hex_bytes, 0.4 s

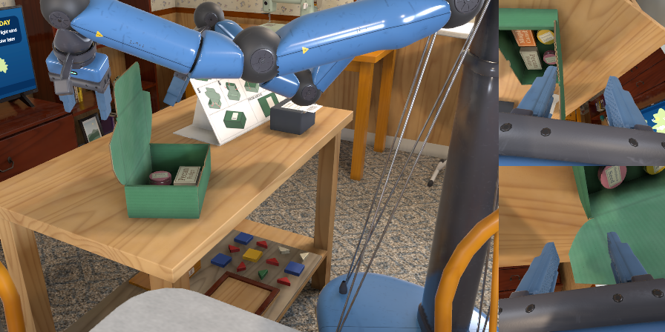R -200 388 1255, -44 89 -12, -6 -17 -98, 62. L -312 301 921, -10 89 45, -97 -18 13, 61. Base. Camera 1343, 0 42 91, 100 1 0

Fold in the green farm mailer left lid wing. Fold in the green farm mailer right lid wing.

60E69F73953280416F6A693C61A9D99856C55F06CC800800800
